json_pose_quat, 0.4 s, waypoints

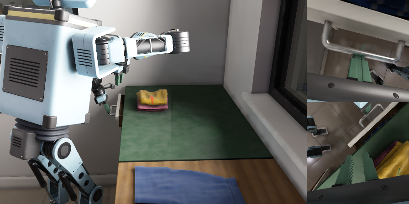R 337 -110 971, 18 27 -95, 98 6 20, 20. L 448 54 722, 20 -30 -93, -83 -56 0, 0. Base. Camera -994 -1099 1533, 80 47 -38, 51 -86 0
{"right": {"position": [0.337, -0.110, 0.971], "rotation": [0.023, -0.668, -0.726, -0.162], "gripper": 0.020}, "left": {"position": [0.448, 0.054, 0.722], "rotation": [0.086, 0.870, -0.459, 0.161], "gripper": 0.000}, "base": [0.000, 0.000, 0.000]}

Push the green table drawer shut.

{"right": {"position": [0.337, -0.111, 0.971], "rotation": [0.024, -0.668, -0.726, -0.162]}, "left": {"position": [0.474, 0.019, 0.727], "rotation": [0.088, 0.869, -0.458, 0.168]}}
